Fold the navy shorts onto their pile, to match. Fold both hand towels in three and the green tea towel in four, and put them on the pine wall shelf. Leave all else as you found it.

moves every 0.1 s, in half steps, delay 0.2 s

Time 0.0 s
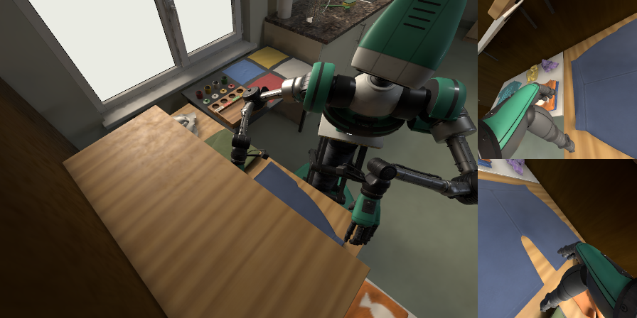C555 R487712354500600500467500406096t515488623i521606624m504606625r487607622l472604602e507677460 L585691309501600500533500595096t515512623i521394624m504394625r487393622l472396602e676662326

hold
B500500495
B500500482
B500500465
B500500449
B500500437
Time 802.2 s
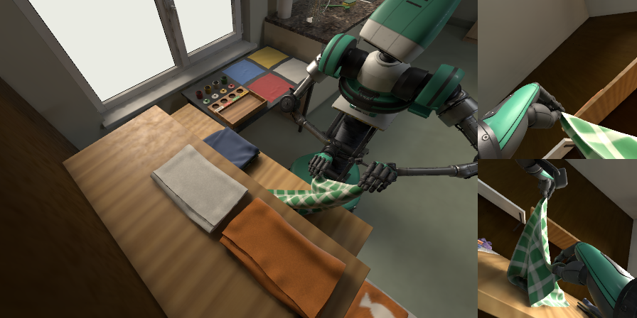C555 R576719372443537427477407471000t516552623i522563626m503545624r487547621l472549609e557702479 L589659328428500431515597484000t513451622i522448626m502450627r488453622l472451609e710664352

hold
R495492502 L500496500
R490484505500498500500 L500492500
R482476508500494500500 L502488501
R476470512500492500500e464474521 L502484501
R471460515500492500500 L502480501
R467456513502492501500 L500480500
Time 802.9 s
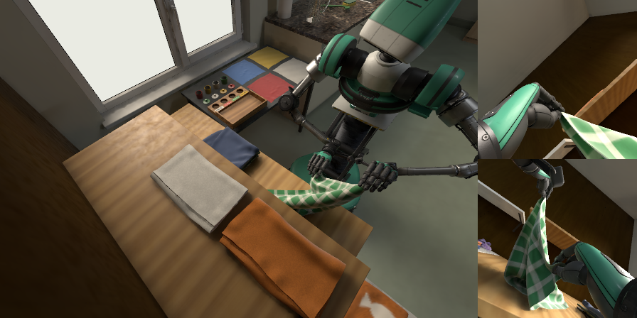C555 R573715373445537425478407470000t516552623i522563626m503545624r487547621l472549609e553699482 L589657328428500431515598484000t513451622i522448626m502450627r488453622l472451609e711664352

R467452513500490500500 L500478500
R467452515500490500500 L502478501
R467450515500490500500 L502476501
R467452513500490500500 L502478501
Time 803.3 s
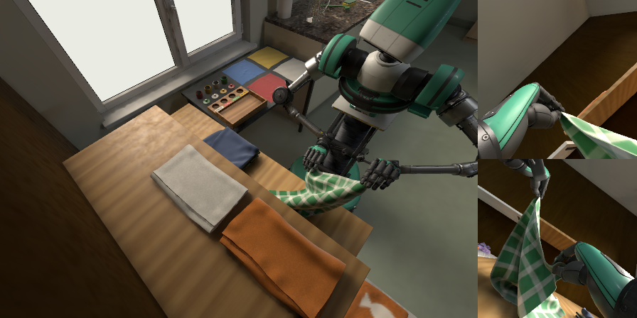C555 R567706376450538422480408468000t516552623i522563626m503545624r487547621l472549609e545692489 L589653328428500431515597484000t513451622i522448626m502450627r488453622l472451609e711662352

R470452512500490500500e469456531 L500478500
R471452510500490500500 L501478498
R471450510500490500500 L500478500
R471450510500490500500 L502478501500502500500
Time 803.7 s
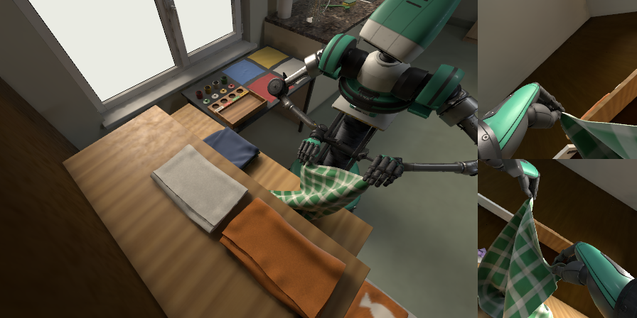C555 R560696378456539419482408466000t516552623i522563626m503545624r487547621l472549609e539684496 L589649328428500431516597484000t513451622i522448626m502450627r488453622l472451609e712661352

R473450509500490500500 L502478501
R474448507500492500500 L502476501
R474448507500492500500 L500478500
R474448507500492500500e487456529 L500480500
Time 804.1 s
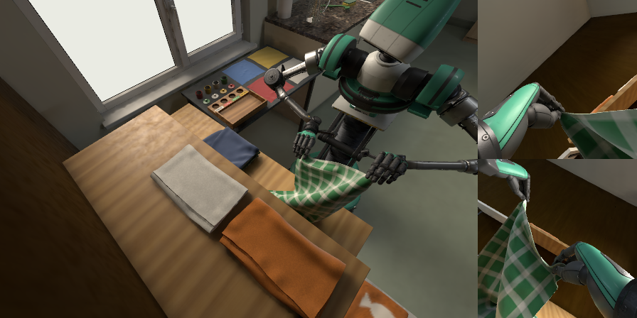C555 R555688380461539417484408465000t516552623i522563626m503545624r487547621l472549609e536676503 L590645328427500431515597484000t513451622i522448626m502450627r488453622l472451609e713660352

R474448507500492500500 L500480500
R474448507500492500500 L501478503
R474448507502492501500 L501478503
R476446506502492501500 L500478500
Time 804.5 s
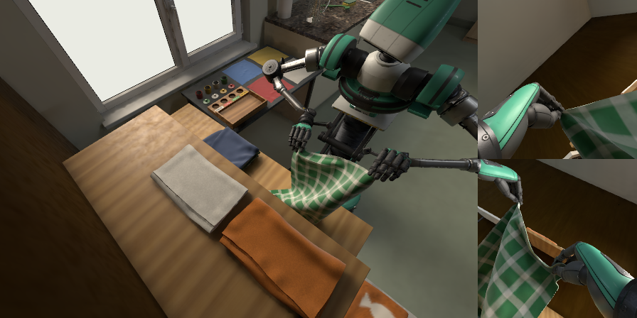C555 R550677381465539415485408463000t516552623i522563626m503545624r487547621l472549609e534668509 L589641328427500431515597484000t513451622i522448626m502450627r488453622l472451609e713658352

R477444504500492500500 L500478500
R477446504500492500500 L500478500
R477446504500492500500 L502478501
R480444503500492500500 L502478501
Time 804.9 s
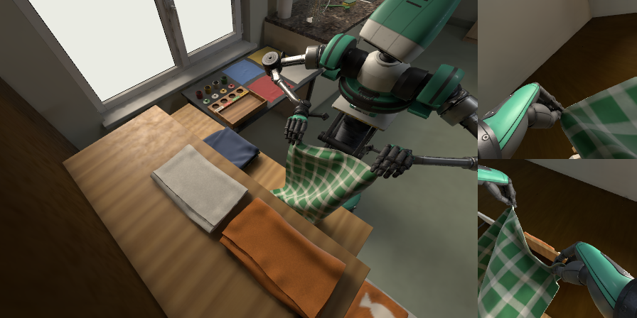C555 R545666382470540413487408462000t516552623i522563626m503545624r487547621l472549609e533661514 L589636328427500431515597484000t513451622i522448626m502450627r488453622l472451609e713657351

R482446502500492500500 L502478501e501486498
R482446502500492500500 L500476500
R483444500500492500500 L500474500
R485444501500494500500e499472508 L499474502
